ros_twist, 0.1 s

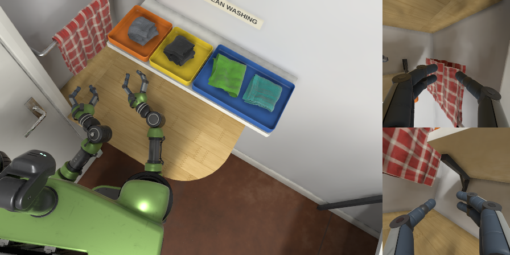R 655 -30 185, 90 34 28, 22 -90 37, 40, tips 0 -29 146, 12 28 147, -12 28 147. L 532 157 196, 96 25 -16, -24 97 9, 34, tips 0 26 146, 12 -25 146, -12 -25 147. Base. Camera 7 -268 1284, 37 -5 -93, 14 -98 11

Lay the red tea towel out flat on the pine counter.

right_twist: {linear: {x: 0.128, y: 0.097, z: 0.006}, angular: {x: -0.02, y: -0.09, z: 0.02}}
right_gripper: {position: 0.039}
right_thumb: {thumb_x: 0.000, thumb_y: 0.000, thumb_z: 0.000}
right_index: {index_x: 0.000, index_y: 0.000, index_z: 0.000}
right_middle: {middle_x: 0.000, middle_y: 0.000, middle_z: 0.000}
left_twist: {linear: {x: 0.039, y: 0.021, z: -0.015}, angular: {x: 0.05, y: 0.03, z: 0.13}}
left_gripper: {position: 0.034}
left_thumb: {thumb_x: 0.000, thumb_y: 0.000, thumb_z: 0.000}
left_index: {index_x: 0.000, index_y: 0.000, index_z: 0.000}
left_middle: {middle_x: 0.000, middle_y: 0.000, middle_z: 0.000}
cmd_vel: {linear: {x: 0.000, y: 0.000}, angular: {z: 0.00}}
